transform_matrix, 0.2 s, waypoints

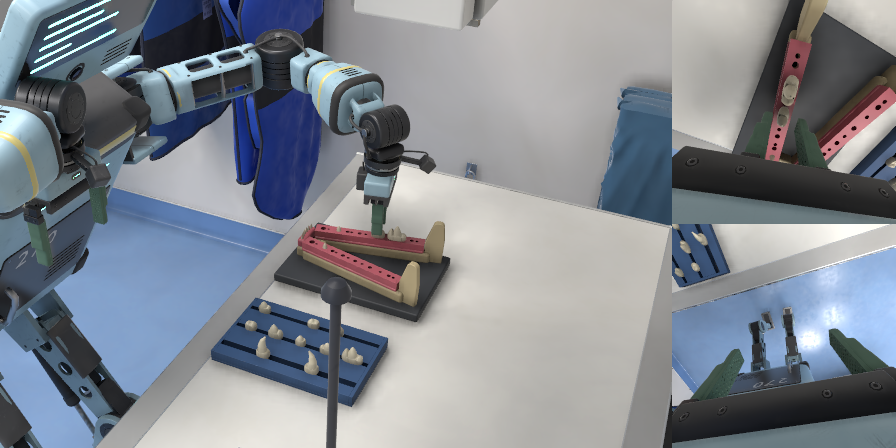R 271 -125 296, 0 0 -100, 0 -100 0, 110. L 538 402 93, 0 0 -100, 24 -97 0, 30. Base. Camera 1052 -907 1015, -35 76 -55, 90 44 3
right matrix: 1.000 0.000 0.000 0.271 0.000 -1.000 0.000 -0.125 0.000 0.000 -1.000 0.296; gripper: 0.110
left matrix: 0.971 0.240 0.003 0.538 0.240 -0.971 0.002 0.402 0.003 -0.001 -1.000 0.093; gripper: 0.030
base: 0.000 0.000 0.000

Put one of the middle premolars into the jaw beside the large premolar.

left matrix: 0.971 0.239 0.002 0.540 0.239 -0.971 0.003 0.380 0.003 -0.002 -1.000 0.120
